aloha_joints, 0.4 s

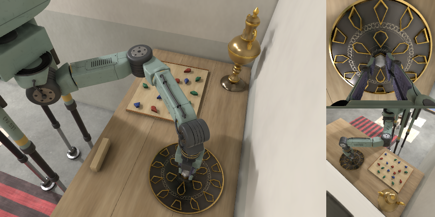R joints -45 97 91 88 -96 -89 41, 791 13 34, 0 0 -100, 99 12 0, 27. Torso joints 602. Base. Camera 862 -341 794, -28 59 -76, 90 43 0
[-0.794, 1.685, 1.590, 1.539, -1.684, -1.556, 0.711, 0.22, 0.602, 0.000, 0.000, 0.000]

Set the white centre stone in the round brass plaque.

[-0.794, 1.678, 1.594, 1.540, -1.677, -1.551, 0.710, 0.00, 0.602, 0.000, 0.000, 0.000]
